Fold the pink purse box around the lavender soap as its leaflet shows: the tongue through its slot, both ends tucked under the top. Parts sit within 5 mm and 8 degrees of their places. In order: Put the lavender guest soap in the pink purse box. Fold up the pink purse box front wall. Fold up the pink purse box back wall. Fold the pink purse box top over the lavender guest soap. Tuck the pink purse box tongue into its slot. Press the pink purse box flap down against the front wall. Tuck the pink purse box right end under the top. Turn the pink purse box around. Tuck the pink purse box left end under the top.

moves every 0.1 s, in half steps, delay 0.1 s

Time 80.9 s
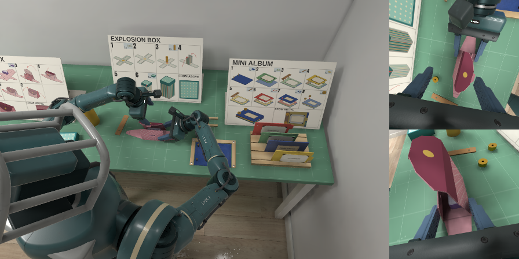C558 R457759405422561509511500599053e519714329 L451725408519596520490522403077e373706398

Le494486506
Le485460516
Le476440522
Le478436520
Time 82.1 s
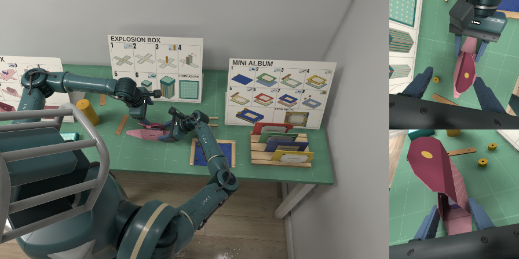C558 R457759405422561509511500599053e519714329 L451725408519596520490522403077e365673404

L500498500
hold
hold
L497512506501502501497
R500498500 L496524510
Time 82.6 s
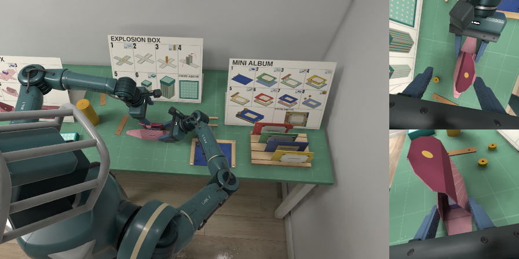C558 R457759405422561509511500599053e519714329 L451725408520596520490522403077e365668404

R500496500 L497530506500502500497
L499528499
L498528490500500500497
L497530483
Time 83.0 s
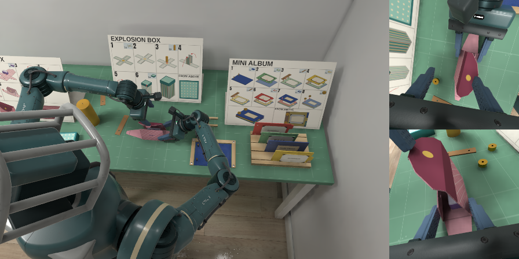C558 R457759405422561509511500599053e520714329 L450730409520596520489523403071e365671404

L498528482500500500497
L498524482
L498522484500500500497
L498522484
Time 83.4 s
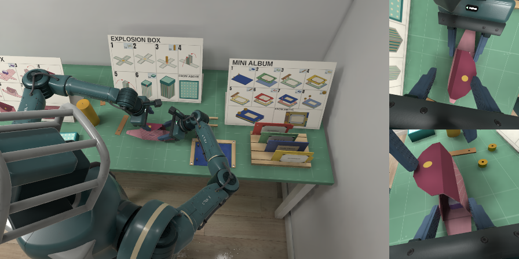C558 R457759405422561509511500599053e520714329 L450736406519596520489522403065e365674404

L498522490500500500497
L498522493
L500522494500500500497
L500522494
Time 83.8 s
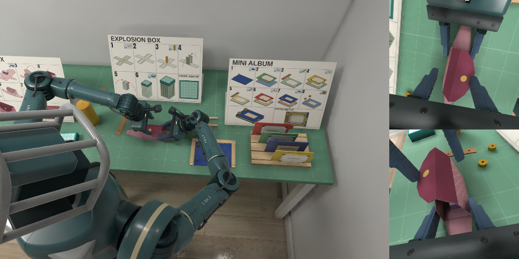C558 R457759405422561509511500599053e520714329 L449741403519596520489522403059e366676404

L500518497500500500497
L500512500
L500508503500500500497
L499508501
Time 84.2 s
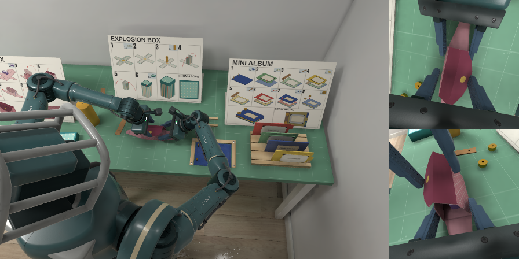C558 R457759405422561509511500599053e520714329 L449744403519596520489522403053e366678404

L499510501
L500510503
L501508504
L501508504
